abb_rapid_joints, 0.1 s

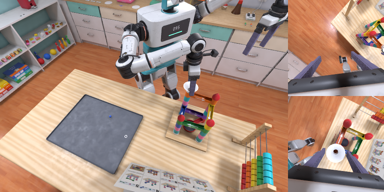R joints 93 34 -73 103 -86 100 17, 455 -109 305, 9 12 -99, 79 -61 0, 90. L joints 138 32 -122 74 -52 99 -147, 496 245 439, 0 0 -100, 0 -100 0, 128. Torso joints 341. Base. Camera 796 -585 899, -54 30 -78, 50 87 -2
T_ROB_R: MoveAbsJ [93.2,34.4,-73.0,102.9,-85.5,99.6,17.1], vmax, fine, tool0;
T_ROB_R: g_MoveTo 90.3;
T_ROB_L: MoveAbsJ [137.6,32.3,-122.0,73.6,-52.1,98.9,-146.9], vmax, fine, tool0;
T_ROB_L: g_MoveTo 128.0;
Set_torso [341.5];
Set_base [0.0,0.0,0.0];

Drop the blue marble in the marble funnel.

T_ROB_R: MoveAbsJ [95.0,37.7,-70.4,105.1,-82.5,101.4,17.0], vmax, fine, tool0;
T_ROB_L: MoveAbsJ [137.7,32.2,-121.9,73.7,-52.1,98.9,-146.7], vmax, fine, tool0;
Set_base [0.1,-0.1,0.0];
